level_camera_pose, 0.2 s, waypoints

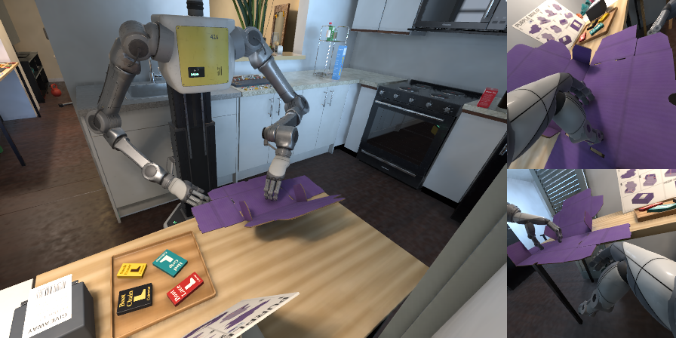R -177 636 781, 75 57 33, 47 -11 -88, 81, tips 11 2 134, 25 100 136, 7 99 135, -11 100 131. L 104 579 757, 1 100 -1, 34 0 94, 66, tips 12 -9 134, 25 -91 135, 7 -90 135, -11 -92 131. Base. Camera 1397, 3 53 85, 100 -5 0
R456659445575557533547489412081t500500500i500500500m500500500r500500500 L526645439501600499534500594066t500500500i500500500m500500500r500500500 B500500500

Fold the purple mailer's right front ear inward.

R458649445570564530547490412081r500499500 L526647440501600500534500594062t500497500i500503500m500499500
